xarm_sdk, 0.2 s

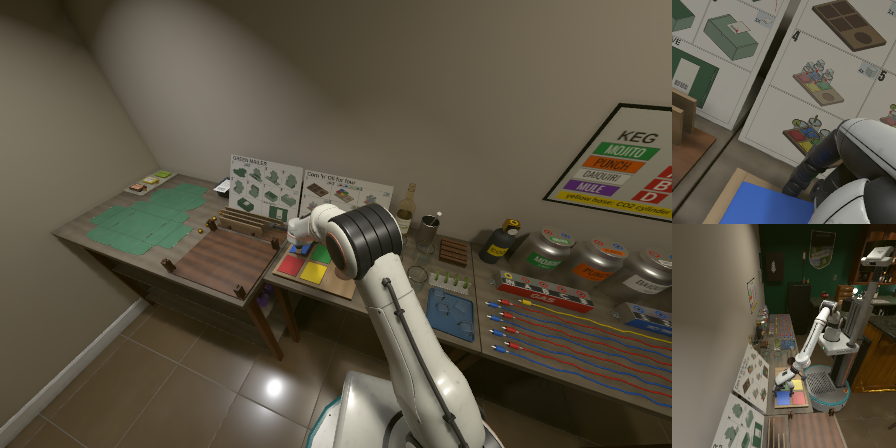R 638 477 42, 2 23 -97, 99 -12 0, 56, tips 20 14 177, 21 119 178, 9 64 89, -14 60 80, -31 60 72. Base. Camera 22 178 816, 70 17 -69, 24 -97 0
arm.set_servo_cartesian([638.5, 476.9, 42.0, -179.8, -13.4, 83.3])
arm.set_gripper_position(348)
arm.move_thumb(20.3, 14.3, 176.6)
arm.move_index(21.2, 118.8, 178.0)
arm.move_middle(9.1, 64.0, 88.5)
arm.move_ring(-14.1, 60.5, 79.8)
arm.move_little(-31.2, 59.7, 72.1)
base.move(0.0, 0.0, 0.0)

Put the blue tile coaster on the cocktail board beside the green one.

arm.set_servo_cartesian([638.4, 477.1, 42.0, -179.8, -13.4, 83.3])
arm.set_gripper_position(358)
arm.move_thumb(20.3, 12.3, 176.6)
arm.move_index(21.3, 119.1, 178.1)
arm.move_middle(9.1, 64.0, 88.4)
arm.move_ring(-14.2, 60.8, 79.7)
arm.move_little(-30.7, 59.7, 72.0)
